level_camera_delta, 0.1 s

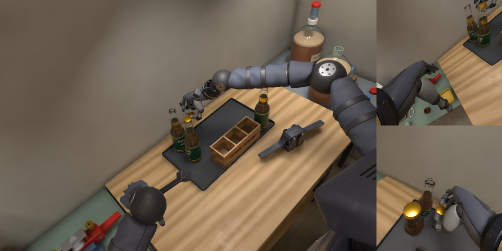R -91 757 727, -24 94 -24, -72 -1 69, 14, tips 18 26 107, 17 65 108, 6 45 64, -10 42 57, -21 40 52. L -197 686 331, 0 100 0, 61 0 -79, 96, tips 15 12 123, 21 -106 124, 4 -106 125, -13 -107 122, -28 -104 102. Camera 944, -10 74 67, 99 13 0

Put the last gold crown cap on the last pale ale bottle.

R486462531500514500486t499504498i501493497m500500500r500502499l500501499 L500500500
